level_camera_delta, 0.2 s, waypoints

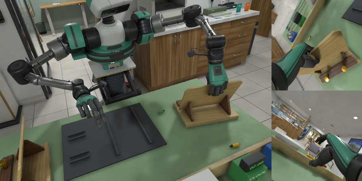R -164 454 494, 37 61 -70, 29 -79 -54, 75, tips 15 2 125, 24 92 125, 6 92 126, -10 40 66, -21 39 59. L 303 505 728, 3 92 39, -8 -38 92, 3, tips 15 -46 123, 21 -64 125, 4 -64 125, -13 -63 121, -28 -62 109. Base. Camera 665, -4 55 83, 100 8 0

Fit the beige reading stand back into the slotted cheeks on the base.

R500500500500500500499t500500500i500499501m500500500r500500500l500500500 L499503501500500500497t501484493i500510497m500504498r500501500l500500500 B500500500
